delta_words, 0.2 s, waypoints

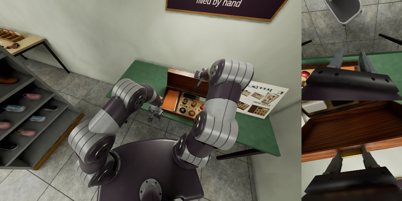R 375 521 591, 28 65 71, -93 0 37, 60. L 33 697 331, 0 100 1, -80 0 61, 49. Base. Head -8 55. Camera 1672, 0 82 57, 100 0 0

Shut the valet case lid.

R left 9 down 10 near 19 tipnear 1 close 8 L left 1 tipaway 0 B500500500
